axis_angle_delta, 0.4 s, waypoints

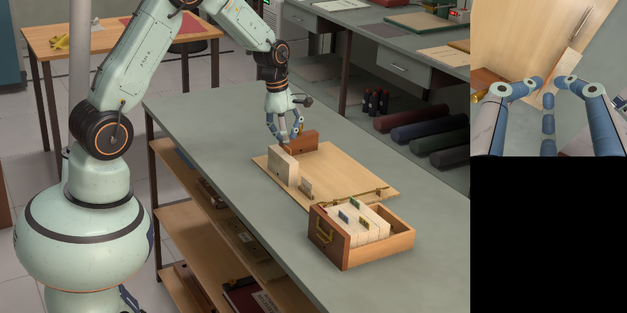R 480 163 132, 19 -6 -98, -96 -22 -18, 20, tips 0 -18 146, 15 9 147, -16 9 147. Base. Camera 0 -1343 898, 19 86 -47, 98 -21 0

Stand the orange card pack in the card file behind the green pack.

position: 0.1 0.0 -2.9; rotation: 0.02 0.81 -0.59 0.1; gripper: 0.7; thumb: 0.0 0.7 0.0; index: -0.6 -0.4 0.0; middle: 0.7 -0.4 0.0
base: 0.0 0.0 0.0
